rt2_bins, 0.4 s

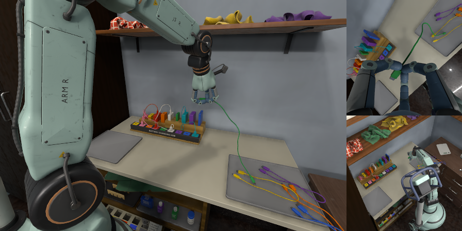R 490 -185 342, 45 -12 -89, -89 -18 -43, 4, tips 0 -14 132, 0 2 133, -12 7 132. Base. Camera -149 -291 551, 85 35 -40, 38 -93 0

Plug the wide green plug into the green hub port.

0 149 199 126 81 94 202 255 128 128 128 128 128 128 128 128 128 128 128 128
